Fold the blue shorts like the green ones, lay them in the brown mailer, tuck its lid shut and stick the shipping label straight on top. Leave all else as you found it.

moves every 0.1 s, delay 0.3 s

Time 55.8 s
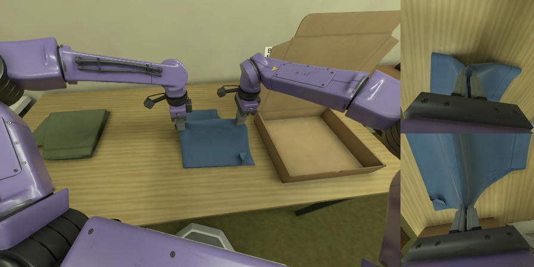C552 R539604351500600499490501599008e588538283 L481604345499600499489501599011e415526300 E512552

R505470490500503500500 L504470497500503500500
R507471487500504500500 L506471497500504500500
R508473484500506500500 L508473496500506500500
R509475482500507500500 L510476496500508500500
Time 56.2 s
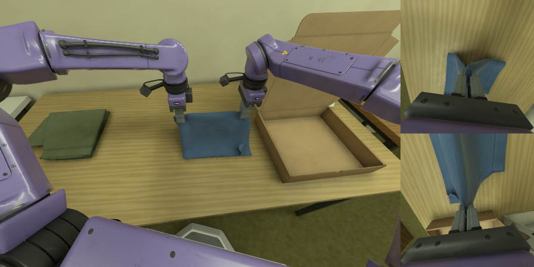C552 R540594348500600500492500600008e589533280 L482594344499600499492501600011e415523297 E512552

R510477480500509500500 L512478497500509500500
R512479479499510500500 L513479497500509500500
R513481477499510499500 L514481497500510500500
R513483476499510499500 L514482497500511500500
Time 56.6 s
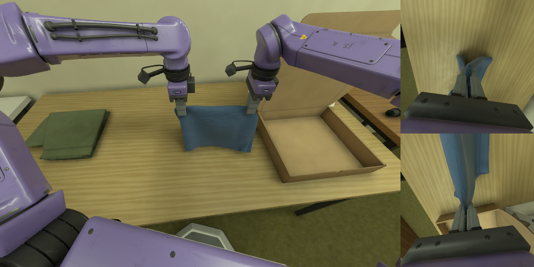C552 R544583342500600500501500600008e593528274 L486584342500600500501500600011e417520295 E512552

R512484476500510500500 L514484498500511500500
R511487479500509500500 L512487498500509500500
R509490484500507500500 L509491498500507500500
R505495491 L506495499
